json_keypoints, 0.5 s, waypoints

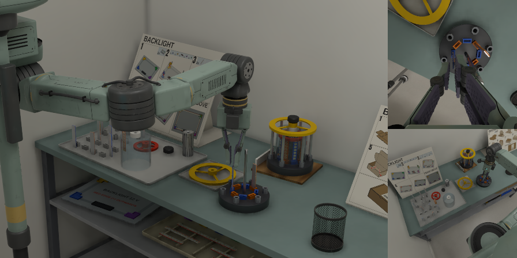R 629 -354 125, 0 -1 -100, 53 -85 1, 8. Camera -604 -1301 827, 70 61 -37, 67 -75 2
{"arm": {"points": [629.1, -352.9, 244.7, 621.3, -342.0, 124.6, 636.1, -365.8, 124.8]}}

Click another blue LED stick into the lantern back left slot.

{"arm": {"points": [614.7, -239.6, 278.7, 604.9, -229.5, 158.7, 624.4, -251.0, 158.8]}}
